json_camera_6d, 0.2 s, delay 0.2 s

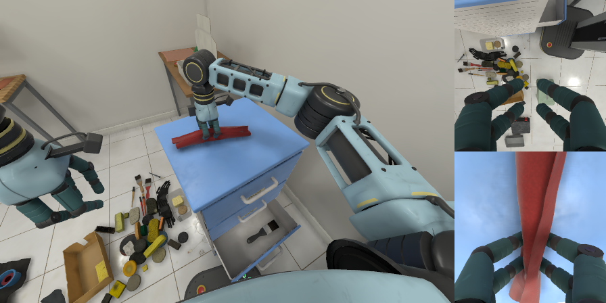R -66 -64 544, 0 66 75, 38 69 -61, 9, tips 19 -7 128, 19 18 128, -19 13 127, -19 -13 126. L -260 88 277, 0 66 75, 43 68 -59, 16, tips 19 16 131, 19 -16 131, -19 -16 131, -19 16 131. Base. Head -15 49. Camera 1348, 0 -66 -75
{"right": {"position": [-0.066, -0.064, 0.544], "rotation": [0.924, -0.287, 0.252, 0.382, 0.694, -0.611], "gripper": 0.009, "thumb": [0.019, -0.007, 0.128], "index": [0.019, 0.018, 0.128], "middle": [-0.019, 0.013, 0.127], "ring": [-0.019, -0.013, 0.126]}, "left": {"position": [-0.260, 0.088, 0.277], "rotation": [0.903, -0.325, 0.280, 0.429, 0.680, -0.594], "gripper": 0.016, "thumb": [0.019, 0.016, 0.131], "index": [0.019, -0.016, 0.131], "middle": [-0.019, -0.016, 0.131], "ring": [-0.019, 0.016, 0.131]}, "base": [0.000, 0.000, 0.000], "head": [-0.261, 0.851]}

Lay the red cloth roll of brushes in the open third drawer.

{"right": {"position": [-0.067, -0.102, 0.500], "rotation": [0.924, -0.287, 0.253, 0.382, 0.694, -0.611], "gripper": 0.000, "thumb": [0.019, 0.008, 0.124], "index": [0.019, 0.001, 0.123], "middle": [-0.019, 0.002, 0.124], "ring": [-0.019, -0.003, 0.124]}, "left": {"position": [-0.260, 0.088, 0.277], "rotation": [0.903, -0.325, 0.280, 0.429, 0.680, -0.594], "gripper": 0.016, "thumb": [0.019, 0.016, 0.131], "index": [0.019, -0.016, 0.131], "middle": [-0.019, -0.016, 0.131], "ring": [-0.019, 0.016, 0.131]}, "base": [0.000, 0.000, 0.000], "head": [-0.260, 0.851]}
